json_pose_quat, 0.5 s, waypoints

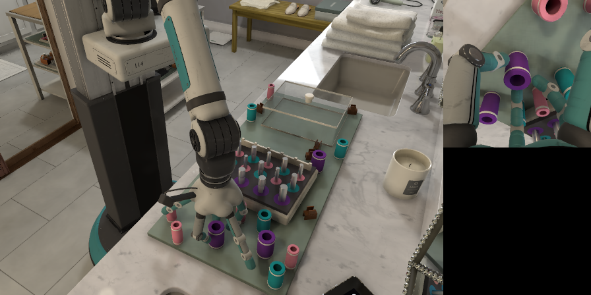R 611 -177 63, -1 0 -100, -17 99 0, 44, tips 0 -30 146, 112 -37 130, 18 24 146, -18 24 146, -112 -37 130. Base. Camera 970 -501 672, -57 54 -62, 69 73 0
{"arm": {"position": [0.611, -0.177, 0.063], "rotation": [0.003, 0.085, -0.996, 0.000], "gripper": 0.044, "thumb": [0.000, -0.030, 0.146], "index": [0.112, -0.037, 0.130], "middle": [0.018, 0.024, 0.146], "ring": [-0.018, 0.024, 0.146], "little": [-0.112, -0.037, 0.130]}, "base": [0.000, 0.000, 0.000]}

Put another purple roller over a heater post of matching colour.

{"arm": {"position": [0.611, -0.177, 0.057], "rotation": [0.002, 0.093, -0.996, 0.000], "gripper": 0.015, "thumb": [0.000, -0.019, 0.145], "index": [0.112, -0.036, 0.130], "middle": [0.012, 0.016, 0.145], "ring": [-0.010, 0.014, 0.146], "little": [-0.112, -0.036, 0.130]}}
